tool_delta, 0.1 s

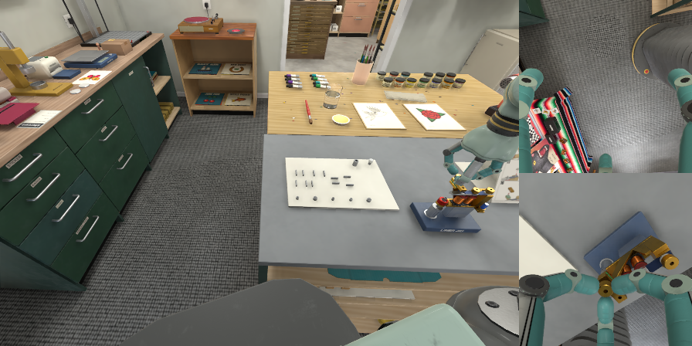R 517 416 396, 0 100 -1, 32 -1 -95, 16, tips 0 -16 133, 14 8 133, -14 8 133. L -519 167 78, 0 100 0, 95 0 31, 142, tips 0 82 147, 71 -41 147, -71 -41 147. Base. Head -18 45. Camera 565, 0 71 70, 100 0 0

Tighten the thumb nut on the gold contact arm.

R500500500500500500484t500505500i495498500m504497500 L500500500500500500500 B500500500 E501500
